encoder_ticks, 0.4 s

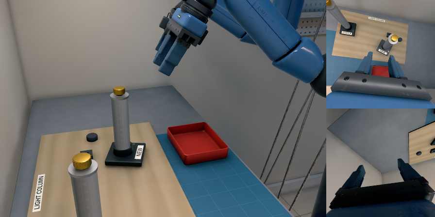R joints 17 -4 125 6 -94 -10, 472 -312 205, 47 -4 -88, 9 100 0, 94. L joints -26 7 126 -16 -106 -153, 498 75 279, 51 4 -86, 14 -99 4, 46. Torso joints 790. Base. Camera 563 737 484, -9 -90 -43, -100 10 0
2242,2000,3475,2114,982,1931,94,1750,2130,3485,1867,847,302,46,790,0,0,2048

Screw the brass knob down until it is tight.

done
